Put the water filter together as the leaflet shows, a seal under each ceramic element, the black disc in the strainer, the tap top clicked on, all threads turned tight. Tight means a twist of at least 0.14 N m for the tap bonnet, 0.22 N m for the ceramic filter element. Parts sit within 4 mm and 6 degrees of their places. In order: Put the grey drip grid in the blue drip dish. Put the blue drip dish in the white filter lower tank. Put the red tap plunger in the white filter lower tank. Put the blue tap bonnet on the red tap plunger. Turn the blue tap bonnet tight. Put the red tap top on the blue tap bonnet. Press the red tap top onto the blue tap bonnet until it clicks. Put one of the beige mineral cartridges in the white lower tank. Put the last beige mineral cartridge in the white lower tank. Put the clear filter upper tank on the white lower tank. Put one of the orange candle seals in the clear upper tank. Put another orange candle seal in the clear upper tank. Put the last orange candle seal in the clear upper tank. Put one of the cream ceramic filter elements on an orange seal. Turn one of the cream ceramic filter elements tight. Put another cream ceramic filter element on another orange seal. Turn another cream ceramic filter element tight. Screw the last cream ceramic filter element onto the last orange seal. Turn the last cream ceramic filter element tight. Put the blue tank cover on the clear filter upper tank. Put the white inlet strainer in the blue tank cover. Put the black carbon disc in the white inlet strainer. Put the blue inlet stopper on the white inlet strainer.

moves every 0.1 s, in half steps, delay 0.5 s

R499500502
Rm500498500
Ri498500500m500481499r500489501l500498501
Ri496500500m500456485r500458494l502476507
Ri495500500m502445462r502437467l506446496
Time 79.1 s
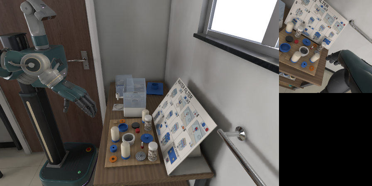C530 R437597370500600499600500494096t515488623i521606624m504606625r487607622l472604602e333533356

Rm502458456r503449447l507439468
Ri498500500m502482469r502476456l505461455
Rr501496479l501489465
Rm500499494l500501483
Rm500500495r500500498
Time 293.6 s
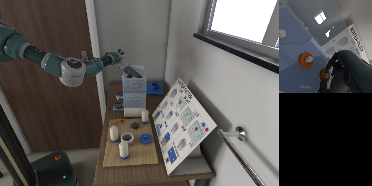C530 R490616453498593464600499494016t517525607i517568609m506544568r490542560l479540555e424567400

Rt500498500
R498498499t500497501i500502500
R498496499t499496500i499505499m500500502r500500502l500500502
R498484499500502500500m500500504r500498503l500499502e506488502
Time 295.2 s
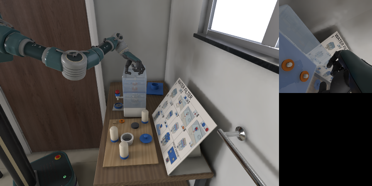C530 R489589454498594466600499491024t517520606i516574608m506544574r490540566l479539560e428557397

R456548452530532490500
R468552466523524492500
R478552477516516494500
R484552483509510496500
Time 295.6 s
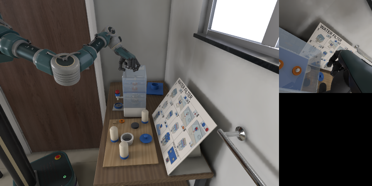C530 R478588440504600496592495461028t516518606i516577608m506544574r490540566l479539560e422560376

R487552488507508498500
R490552493
R493554496502502499500
R496556499
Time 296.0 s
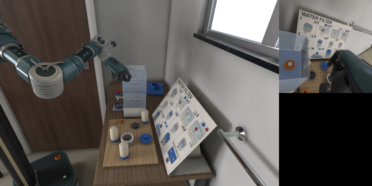C530 R472597433511599512584498445028t516518606i516577608m506544574r490540566l479539560e414562364

R498556499e494510500
R496554499
R498552501
R496554501
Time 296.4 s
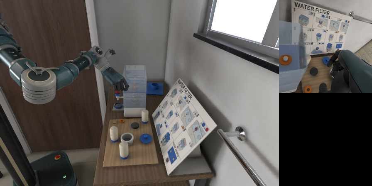C530 R470610430513598516581499442028t516518606i516577608m506544574r490540566l479539560e411565361

R498554501
R496554499
R496554501
R498554499
